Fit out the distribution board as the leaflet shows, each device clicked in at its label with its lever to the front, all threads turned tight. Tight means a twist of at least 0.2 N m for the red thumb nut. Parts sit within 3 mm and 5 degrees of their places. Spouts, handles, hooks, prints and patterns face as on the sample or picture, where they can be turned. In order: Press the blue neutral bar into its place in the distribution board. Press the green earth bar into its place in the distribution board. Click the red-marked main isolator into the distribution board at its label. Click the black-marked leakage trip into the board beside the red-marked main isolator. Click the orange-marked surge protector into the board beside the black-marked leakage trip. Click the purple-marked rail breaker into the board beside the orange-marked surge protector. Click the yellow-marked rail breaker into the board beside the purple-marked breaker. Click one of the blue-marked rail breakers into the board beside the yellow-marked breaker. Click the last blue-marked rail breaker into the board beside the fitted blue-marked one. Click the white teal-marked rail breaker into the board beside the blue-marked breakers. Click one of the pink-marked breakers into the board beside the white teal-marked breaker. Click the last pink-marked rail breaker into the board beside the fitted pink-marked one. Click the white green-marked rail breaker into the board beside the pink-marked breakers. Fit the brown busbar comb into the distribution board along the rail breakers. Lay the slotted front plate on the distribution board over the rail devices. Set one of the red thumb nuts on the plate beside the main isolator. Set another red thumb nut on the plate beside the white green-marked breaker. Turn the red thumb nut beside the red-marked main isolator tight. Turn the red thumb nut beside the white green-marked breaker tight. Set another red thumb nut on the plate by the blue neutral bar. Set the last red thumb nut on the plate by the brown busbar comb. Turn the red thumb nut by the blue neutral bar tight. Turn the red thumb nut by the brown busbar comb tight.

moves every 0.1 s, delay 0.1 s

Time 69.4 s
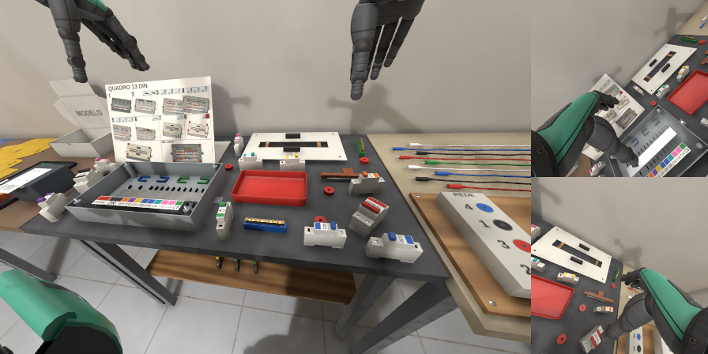C539 R536518330500600500537500593096t515488623i521606624m504606625r487607622l472604602e586503254 L429505345500600501462501407096t515512623i521394624m504394625r487393622l472396602e387520280 E523526

hold
R500496499 L500496499
R499487498e498488496 L499488498e502494503
R499478497501500500500e496477493 L499479497501500500500e503488505
R499471497e495472491 L500474497e504483506
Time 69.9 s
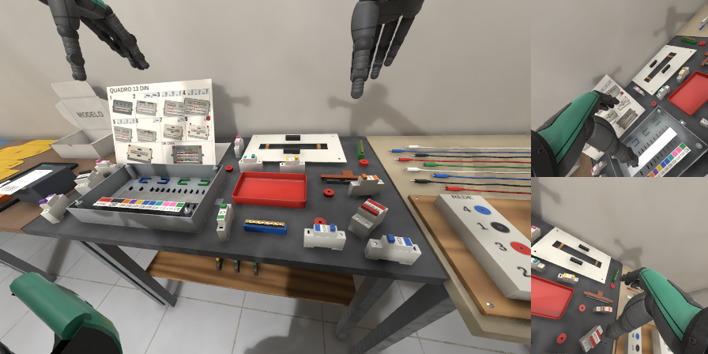C538 R536517331500600500537500593096t515488623i521606624m504606625r487607622l472604602e585504254 L430504346500600501462501407096t515512623i521394624m504394625r487393622l472396602e388522281 E523526

R500475498e494474493 L500474497e506482506
R500480500e495478494 L500479500e504484504
R501484502e496481496 L501483503e504486504
R501484503e496480496 L501484503e505486504
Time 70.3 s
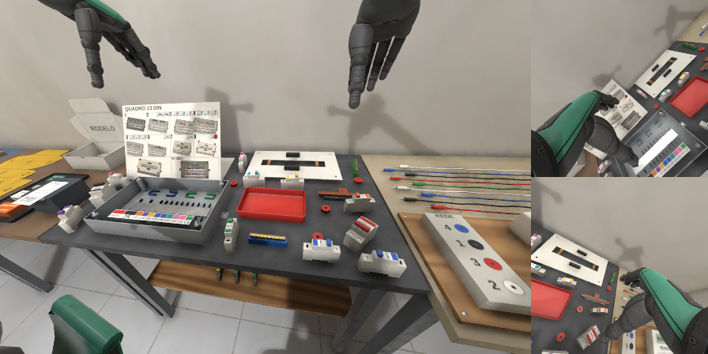C535 R539519336500600500538500593096t515488623i521606624m504606625r487607622l472604602e585503256 L432506351500600502462501407096t515512623i521394624m504394625r487393622l472396602e393526291 E523526

R501487502e497480495 L501488502499500500500e504488503
R501496501499500500500e499489498 L501495501e504497504
L501500501e503502504
hold
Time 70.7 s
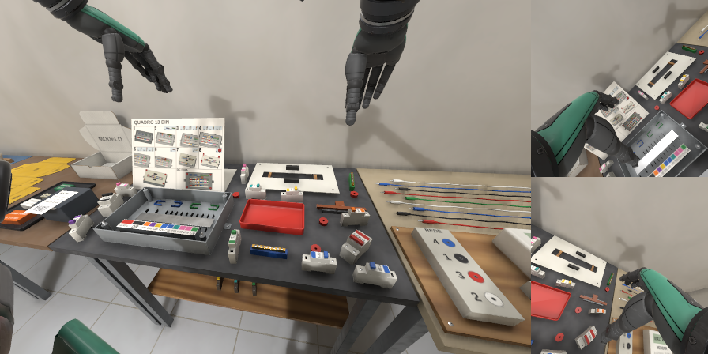C534 R541524340500600500538500593096t515488623i521606624m504606625r487607622l472604602e586506258 L434510355500600501462501408096t515512623i521394624m504394625r487393622l472396602e396531295 E523526

L500501501
hold
hold
R498499498
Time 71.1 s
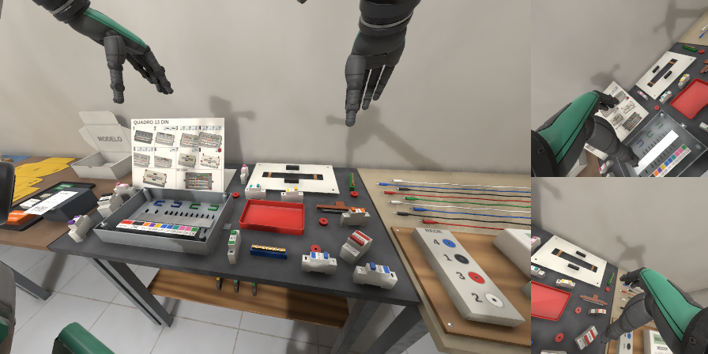C534 R541523340500600499538501593096t515488623i521606624m504606625r487607622l472604602e586505257 L434510355500600501462501407096t515512623i521394624m504394625r487393622l472396602e396531295 E523526

R497501498500500502500
R494503499499499505500e502501499
R491505498498499508500e502499498
R487506496497500510500e502499498
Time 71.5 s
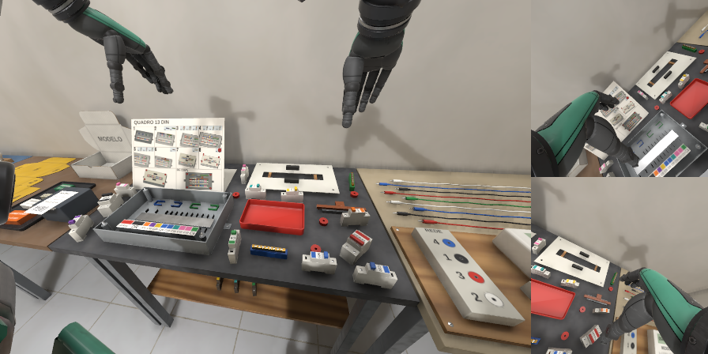C534 R538524340495600499537503593096t515488623i521606624m504606625r487607622l472604602e586506257 L434510355500600501462501407096t515512623i521394624m504394625r487393622l472396602e396531295 E523526

R484507495497500512500e504500497
R481508493496500515500e505500497
R477508491495500518500e506502497
R474506490493501521500e505501497
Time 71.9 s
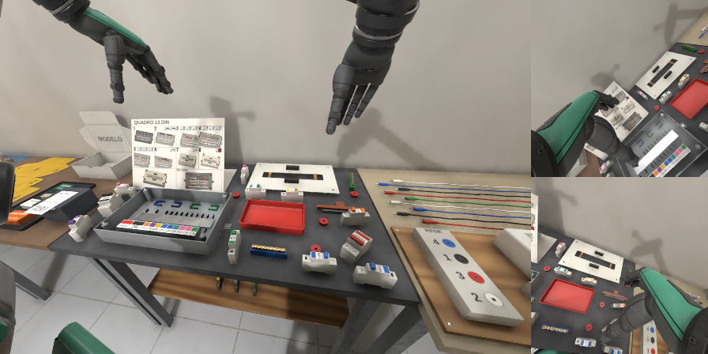C534 R530528337475597493535516592096t515488623i521606624m504606625r487607622l472604602e588506257 L434510355500600501462501407096t515512623i521394624m504394625r487393622l472396602e396531295 E523526

R472505488491502524500e506501496
R471500487490504526500e507501495
R470497485488506528500e508502495
R469492485486507531500e508501495
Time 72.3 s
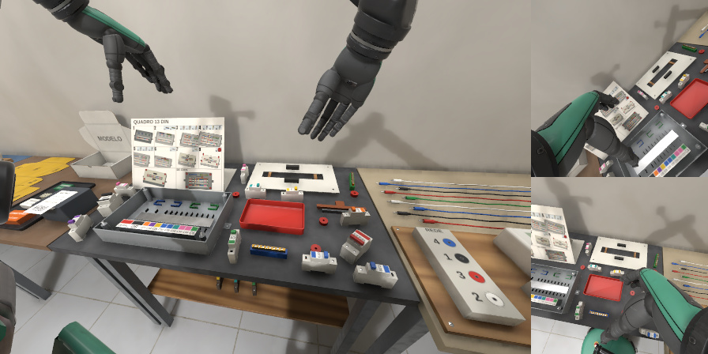C534 R516528331443580482529540587096t515488623i521606624m504606625r487607622l472604602e590506255 L434510355500600501462501407096t515512623i521394624m504394625r487393622l472396602e396531295 E523526

R470487485483509533500e509502494
R473482487480511534500e508502495
R476476490478512535500e509503494
R481471494476514536500e509501493
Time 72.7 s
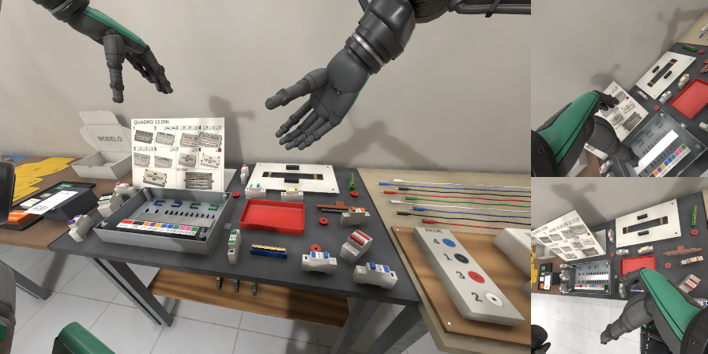C534 R501519324407531478510575565096t515488623i521606624m504606625r487607622l472604602e594507252 L434510355500600501462501407096t515512623i521394624m504394625r487393622l472396602e396531295 E523526

R487468498472516536500e509503494
R494466503469517536500e510504493
R501466509467517537500e511504491
R509468516465518537500e509503493
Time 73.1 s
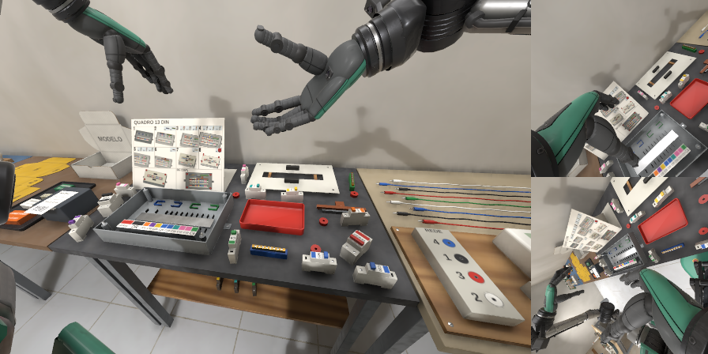C534 R498505326402480498480593533096t515488623i521606624m504606625r487607622l472604602e597508250 L434510355500600501462501407096t515512623i521394624m504394625r487393622l472396602e396531295 E523526

R518472522463518536500e510503491
R525477527461519536500e510505492
R533484530460519537500e510505492
R540493532460519537500e511505490
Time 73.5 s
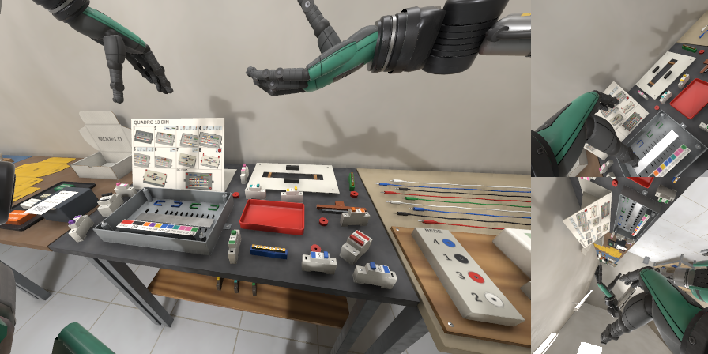C534 R507492338430445545436577494096t515488623i521606624m504606625r487607622l472604602e601509246 L434510355500600501462501407096t515512623i521394624m504394625r487393622l472396602e396531295 E523526

R546500533460519536500e511506490
R550508531460519536500e511507490
R552517527460519536500e511506489
R552524521461519535500e512507487
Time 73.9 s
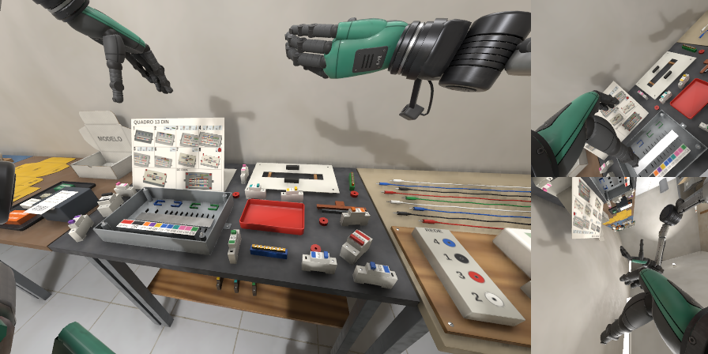C534 R529495354477462590404524486096t515488623i521606624m504606625r487607622l472604602e606511242 L434510355500600501462501407096t515512623i521394624m504394625r487393622l472396602e396531295 E523526

R550531515461518534500
R547537508462517532500
R541538501464515530500e510509489
R534539494466514529500e510509488
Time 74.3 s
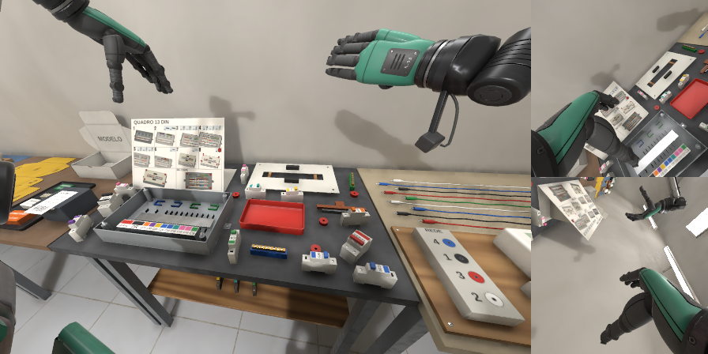C534 R553513360510523597406470517096t515488623i521606624m504606625r487607622l472604602e611515235 L434510355500600501462501407096t515512623i521394624m504394625r487393622l472396602e396531295 E523526

R526539488467512527500e509508488
R520535484469510524500e507506490
R514532481472508522500
R509528480475507520500
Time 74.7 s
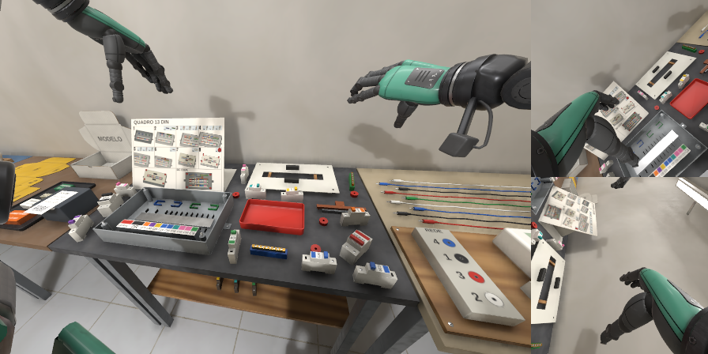C534 R562529354508563577423455545096t515488623i521606624m504606625r487607622l472604602e614517232 L434510355500600501462501407096t515512623i521394624m504394625r487393622l472396602e396531295 E523526

R505524480477506517500
R502519481480505514500
R500515483484503512500
R500511486487502510500e502499494
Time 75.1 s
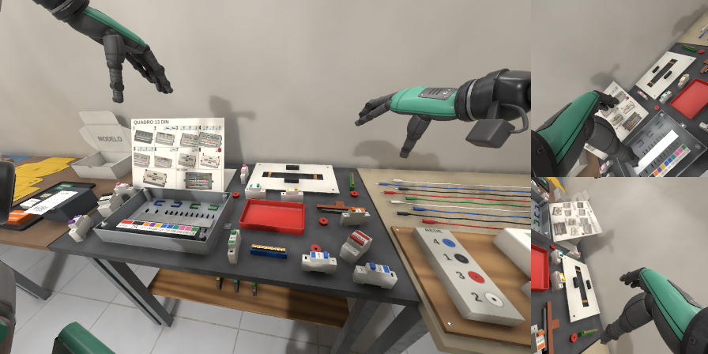C534 R563540344495585553439456566096t515488623i521606624m504606625r487607622l472604602e616520228 L434510355500600501462501407096t515512623i521394624m504394625r487393622l472396602e396531295 E523526

R500508489490502507500e501498496
R500504493494501504500
R500502496497500502500
R500500499
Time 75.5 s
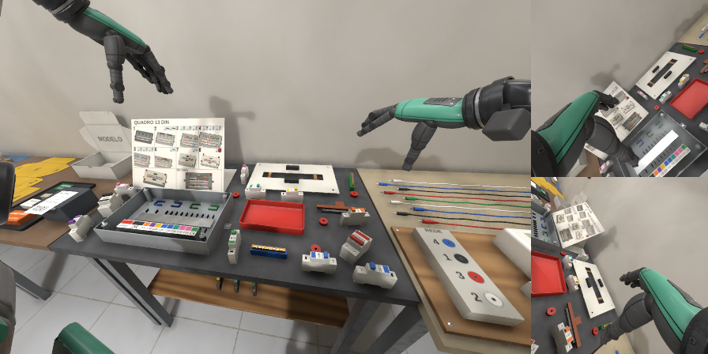C534 R563543340488590542445459573096t515488623i521606624m504606625r487607622l472604602e617520227 L434510355500600501462501407096t515512623i521394624m504394625r487393622l472396602e396531295 E523526

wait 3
R500499500
Li498500500m500512501r500507501l500501501
Li496500500m500543488r500533498l502518507
Li495500500m501559464r502562474l505549500
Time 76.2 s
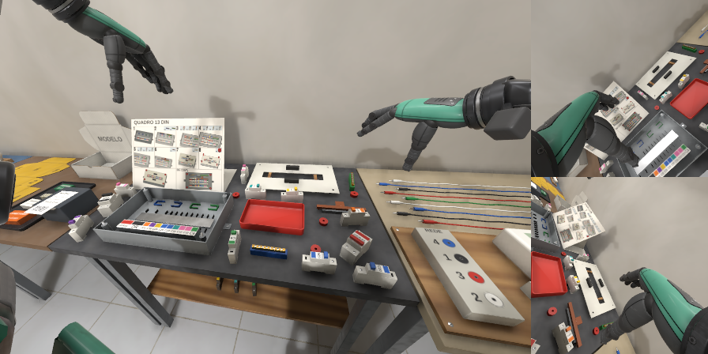C534 R563544340488590541445459573096t515488623i521606624m504606625r487607622l472604602e617520227 L434510355500600501462501407096t515512623i521394624m504396626r487394622l472396602e396531295 E523526

Lm502545454r502556453l507563474
Li498500500m502521465r503532451l505544454
Ll503517458
Lm501502493r500501490l500501479
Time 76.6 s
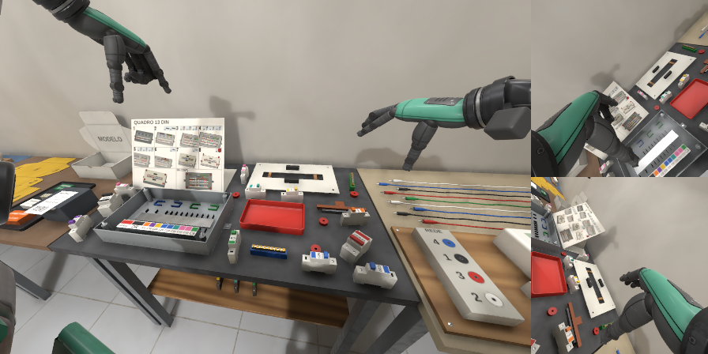C534 R563543340488590541445459573096t515488623i521606624m504606625r487607622l472604602e617520227 L434510355500600501462501407071t515512623i516396624m506456580r490460574l478462572e396531295 E523526

Lm500500495l501500496
Rm500499500 Lr501500498l501500498
Ri498500500m500488501r500494501l500499501
Ri496500500m500457488r500467498l502482507 Lr500500498
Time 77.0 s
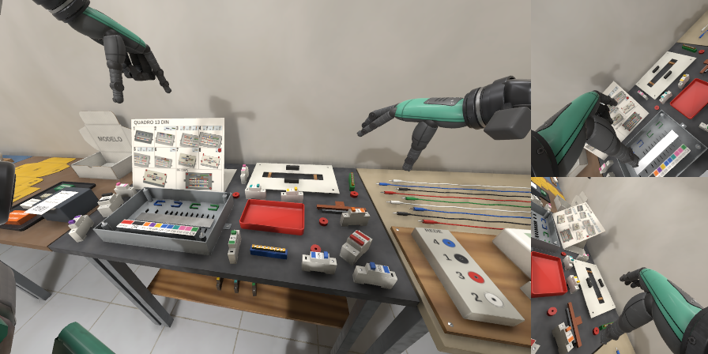C534 R563543340488590541445459573096t515488623i521606624m504606625r487607622l472604602e617520227 L434510355500600501462501407072t515512623i516395624m506456575r490461569l479462562e396531295 E523526

Ri495500500m501442464r502438474l505451500 Lr500500498
Rm502455454r502444453l507437474
Ri498500500m502479465r503468451l505456454 Lr500499499
Rr502492471l503483458
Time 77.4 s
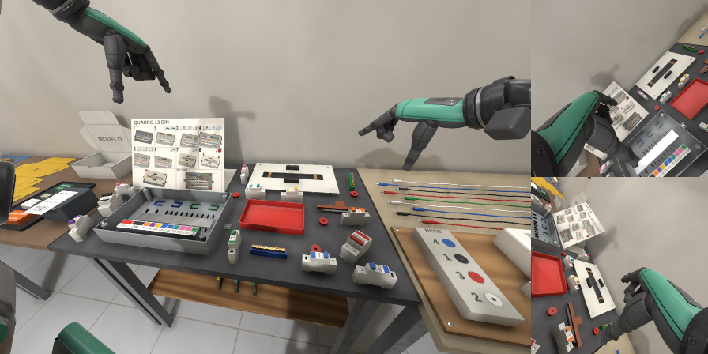C534 R563543340488590541445459573074t515488623i516605624m505549594r489547598l476556602e617520227 L434510355500600501462501407072t515512623i516395624m506456574r490461567l479461560e396531295 E523526

Rm501498493r500499490
Rm500500495l501500496
Rr500501496l500500498 L504502498500501500500t500495501i500504501
L512506494501502499500t500490501i500510501
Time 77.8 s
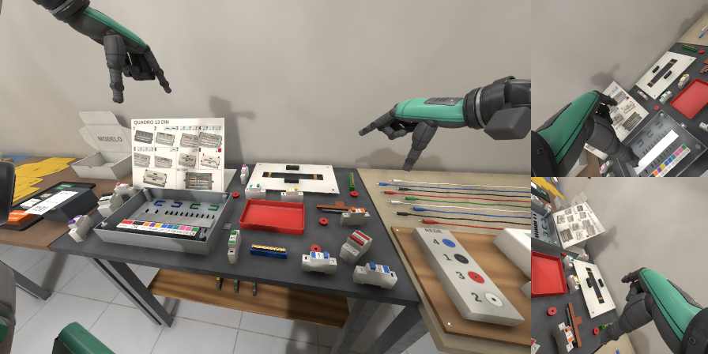C534 R563543340488590542445459573072t515488623i516605624m506543576r490539570l479539561e617520227 L434510355500600501462501407072t515512623i516395624m506456574r490460567l479461560e396531295 E523526

Rr500500498 L522512489501503499500t500489501i500511501
Rr500500499 L535519483502504499500t500487500i500513500
L544525479503505499500t500488500i500513500
L548527476503505498500t500487500i500513500
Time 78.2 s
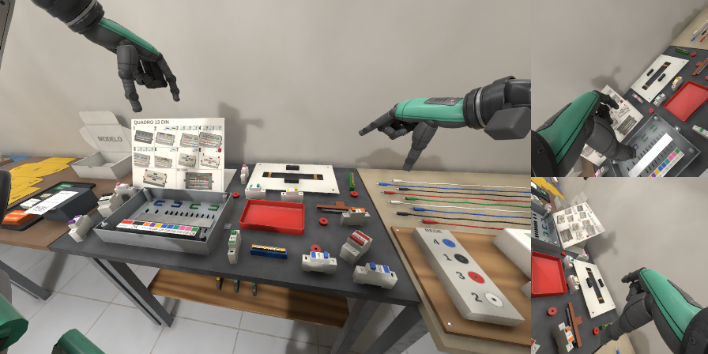C534 R563543340488590541445459573072t515488623i516605624m506544574r490540567l478539560e617520227 L443515351501600503458503409053t515500624i516407625m506456574r490460567l479461560e394533293 E523526

L549527476502505498500t500486500i500513500
L549528476502506498500t500487500i500512500
L550528476503506497500t500490500i500511500
L550528476503506497500t500492500i500504500e505503506
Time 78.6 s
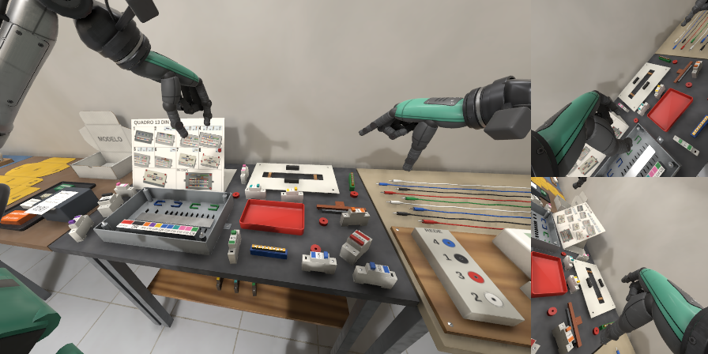C534 R563543340488590541445459573072t515488623i516605624m506544574r490540566l478539560e617520227 L464527341503600507451507413029t515484624i516424625m506456574r490460567l479461560e392536291 E523526

L549528476502506498500t500499500i500504500
L549527476502506498500t500498500i499502500
L549527476503506497500t500496499i500505499r500500499
L549528475503506497500t502477494i503522494m500500498r500500497l500499498
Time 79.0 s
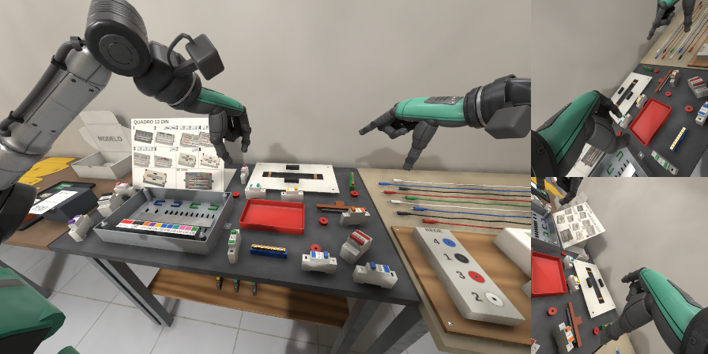C534 R563543340488590541445459573072t515488623i516606624m506544574r490540566l478539560e617520227 L486539331506599511444512418020t515478624i516430625m506456574r490460567l479461560e396538297 E523526

L548528473503505497500t500497500i500503500m500501500r500500499l500499500
L547527471503505497500t500504501i499495501m500500501
L545526469503506497500m500500501r500500501l500500501
L545526468504506497500
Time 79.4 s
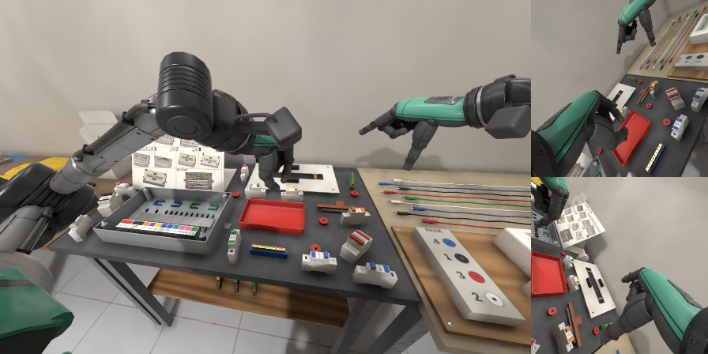C534 R563543340488590541445459573072t515488623i516606624m506544574r490540566l478539560e617520227 L507551320511598514438518424008t516470623i516437624m506457574r490460565l479461559e409544307 E523526

L544526467504506497500e541513518
L543526465503506496500
L542526463504506496500
L541526462504506496500
